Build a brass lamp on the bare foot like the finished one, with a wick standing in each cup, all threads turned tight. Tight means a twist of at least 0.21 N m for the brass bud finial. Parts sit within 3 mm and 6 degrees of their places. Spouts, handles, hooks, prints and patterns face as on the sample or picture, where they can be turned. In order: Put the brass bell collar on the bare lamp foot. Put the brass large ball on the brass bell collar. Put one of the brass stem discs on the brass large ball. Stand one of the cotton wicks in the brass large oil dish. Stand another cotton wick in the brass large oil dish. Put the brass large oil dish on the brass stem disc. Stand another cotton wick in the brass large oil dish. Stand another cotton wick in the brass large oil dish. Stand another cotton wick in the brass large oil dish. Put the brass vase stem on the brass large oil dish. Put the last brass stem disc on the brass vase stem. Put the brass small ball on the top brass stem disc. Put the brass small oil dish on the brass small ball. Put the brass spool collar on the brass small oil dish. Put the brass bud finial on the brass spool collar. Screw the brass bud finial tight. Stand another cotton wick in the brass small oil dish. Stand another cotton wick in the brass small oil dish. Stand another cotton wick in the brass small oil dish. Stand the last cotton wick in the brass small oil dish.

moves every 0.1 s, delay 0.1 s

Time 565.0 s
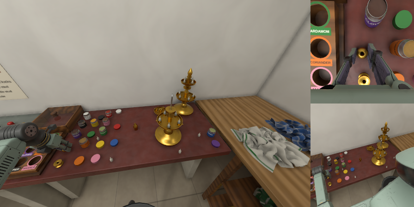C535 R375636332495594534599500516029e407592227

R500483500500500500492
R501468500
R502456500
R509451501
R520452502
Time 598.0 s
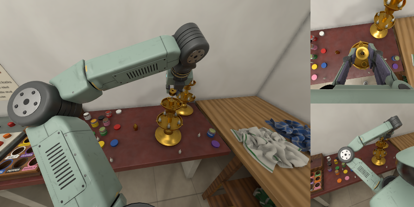C536 R523558357500581559600501499031e440538298

R500505500
R500507500
R500509500
R500510500
hold
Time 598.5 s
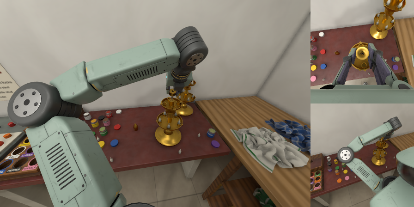C535 R523559358500579561600500499031e440539299

hold
R500508499
R501507497
R501504495
R500503490
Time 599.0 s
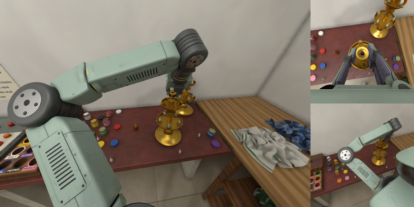C536 R523561357500580559600501499031e439539298

R500503491
R500504492
hold
hold
hold
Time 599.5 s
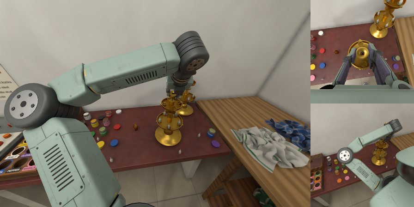C536 R523561355500579561600500499031e439539298

R500502498
R500499500
R500494500
R500488498
R500486498499500500500
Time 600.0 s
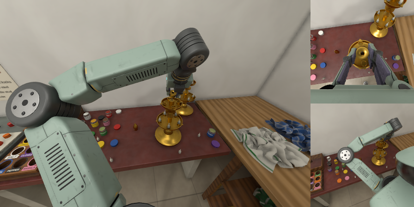C536 R523560355500580559600501499031e439538298

R500490500498500500500
R500495500496500500500
R500498498495500500500e505501505
R500500498495500500500
R500501499494500500500
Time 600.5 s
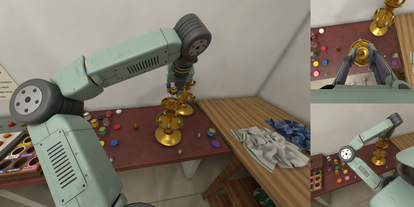C535 R523556355500584554600500499031e441537299

R500500499494500500500
R501500498494500500500
R500501498494500500500
R500501499494500500500
R500501499494500500500
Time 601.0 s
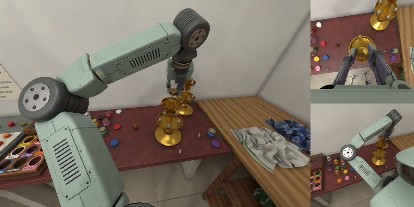C535 R523557354500590544600500499031e444537301

R500500498494500500500
R500500498494500500500
R500500499494500500500
R500501498494500500500
R500501498494500500500
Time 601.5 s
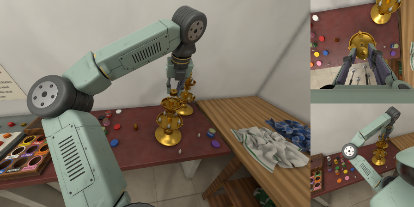C535 R523557353500594533600500499031e446536303

R500500498494500500500
R500500499494500500500
R500500499495500500500
R500501499496500500500
R500500499
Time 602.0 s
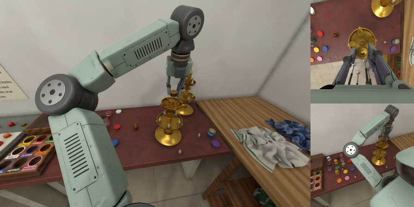C536 R523557352500597523600500499031e448537305

R500500499499500500500
hold
hold
hold
R500500509
R500501517
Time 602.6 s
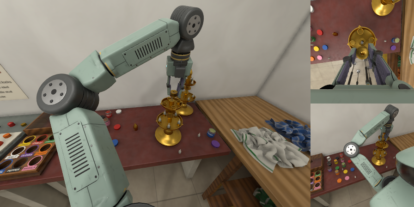C535 R523557352500598521600500499031e449537305

R500503515
R501503508500500500500
R500503503
R500505501
R500507500
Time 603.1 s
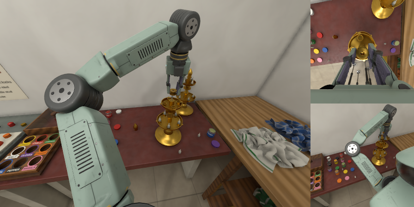C535 R523559358500598521600500499031e451538307

R500508499
hold
hold
R500500500
hold
R500501500
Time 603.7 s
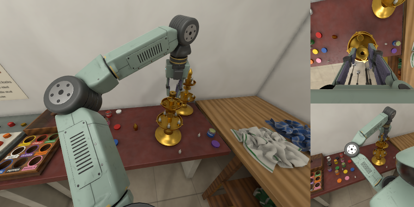C535 R523562358500598521600500499031e450539307

R500509500
R500516500
R500515499
R501510499500500500512
R501505499
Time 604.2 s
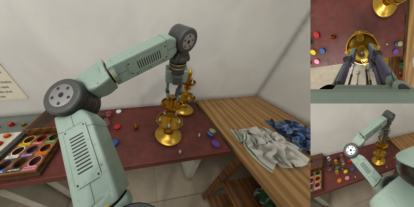C536 R523567358500598521600500499031e448541307

hold
hold
hold
hold
R499490497e502499501
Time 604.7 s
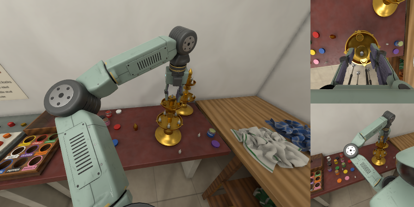C535 R523568358500598521600500499043e448541308

R499482491
R500487475
R497495459500499500504
R484496457499497500500
R469496466497495500500
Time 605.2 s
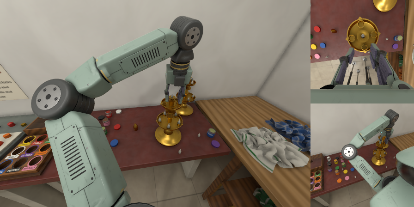C535 R522563345500598521600500500045e445539304

R459504484496492500500
R453515500495489500500e472518483
R456526513494489499500e476521487
R462532520495490499500e481510482
R465535522496490500500e485508485
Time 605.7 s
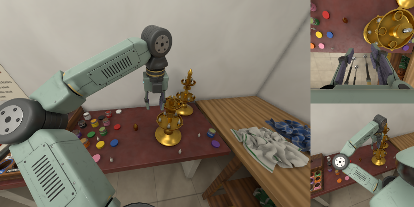C536 R499570342498599513599499517047e430546293

R468535523496490500500e488514494
R470538526497491499500
R472539527497491499500
R473538527497491500500
R475537527498492499500
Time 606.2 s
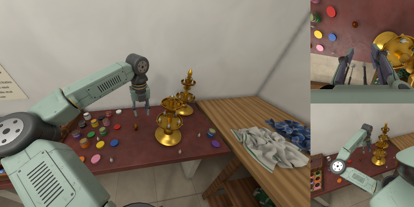C535 R482591356498600505594500534047e424554290

R475538526498492499500
R475539525498492499500
R480541522498493499500
R486539516499495499500
R492530510500497500500
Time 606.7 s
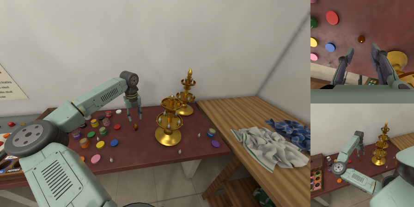C536 R470613369500600500588500547047e422565293

R497519504
R500510501
R500505500
Re499506500
hold
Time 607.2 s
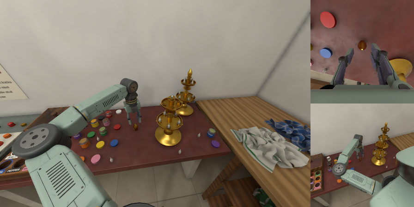C535 R468621371500600500587500549047e422570294

hold
R500500500
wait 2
R500508500
R500517500
R500524500
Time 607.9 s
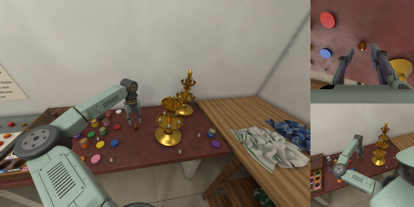C535 R468622371500600500587500549047e422572294

R501525499
R501523499
R500519500
R500513500
R500509500
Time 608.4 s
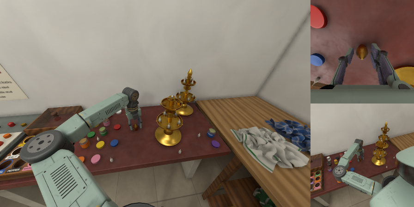C536 R469635371500600500587500549047e421578294

hold
hold
hold
R500500500
R500500500500500500471
hold
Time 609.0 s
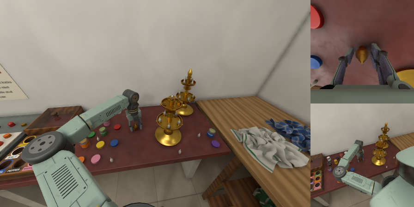C535 R469637371500600500587500549047e421579294

hold
hold
hold
hold
R500498500
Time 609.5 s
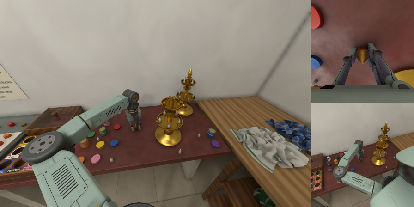C535 R469637371500600500587500549029e421579294

R500490500
R500478500
R500463500
R501453499
R504449498
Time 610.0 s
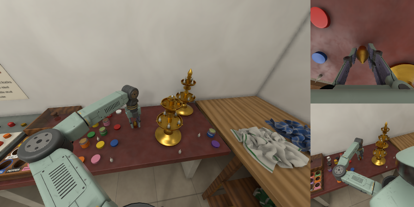C536 R469628370500600500587500549029e421574294

R509450497
R514451495
R518452493e512464500
R522453492e514462500
R524454491
